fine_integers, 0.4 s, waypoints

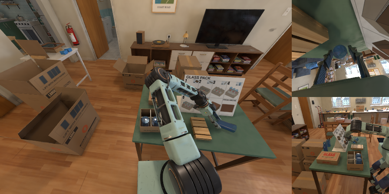R 350 -401 32, -38 -66 -64, 86 -50 0, 62. Base. Camera 1 133 667, 70 -2 -72, -3 -100 0
35021,-40078,3159,21806,12534,-10169,6211,0,0,0

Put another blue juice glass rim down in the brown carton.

34955,-40091,3088,21817,12548,-10164,3791,2,1,0
